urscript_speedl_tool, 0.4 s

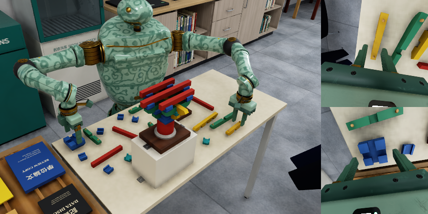R -338 783 902, -1 100 1, 69 1 -72, 86. L 387 792 1037, 1 100 1, -70 0 72, 34. Base. Camera 1642, 2 57 82, 100 -3 0

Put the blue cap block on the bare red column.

speedl(in_tool([0.000, -0.001, 0.011, 0.00, 0.00, 0.00]), a=5) # right
rq_move(56) # right
speedl(in_tool([0.000, 0.001, 0.000, 0.00, 0.00, 0.00]), a=5) # left
rq_move(177) # left
set_base([0.000, 0.000, 0.000])
